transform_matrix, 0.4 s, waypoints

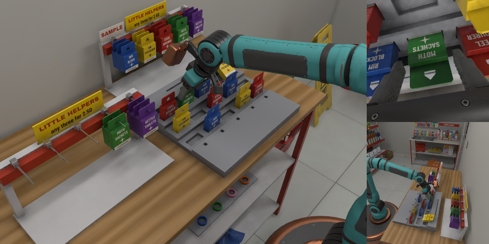R 669 -178 111, 40 -15 -91, 34 94 0, 69. Camera 313 716 854, 28 -68 -68, -91 -40 2
matrix: -0.851 0.343 0.398 0.669 0.309 0.940 -0.149 -0.178 -0.425 -0.004 -0.905 0.111; gripper: 0.069

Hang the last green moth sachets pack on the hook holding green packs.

matrix: -0.851 0.342 0.399 0.678 0.308 0.940 -0.149 -0.181 -0.426 -0.004 -0.905 0.089
